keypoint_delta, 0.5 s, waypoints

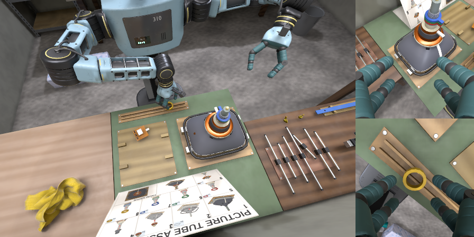R -56 649 411, 0 100 0, -54 0 -84, 47, tips 19 -32 131, 19 32 131, -19 32 131, -19 -32 131. L 286 439 401, -33 70 -63, -89 0 46, 57, tips 19 37 131, 19 -37 131, -19 -37 131, -19 37 131. Base. Camera 723, -2 90 44, 100 2 0

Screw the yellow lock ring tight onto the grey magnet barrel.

R499543501494499488508499510t500509500i500491500m500491500r500509500 L500500500495500502503500498t500500500i500499500m500500500r500500500
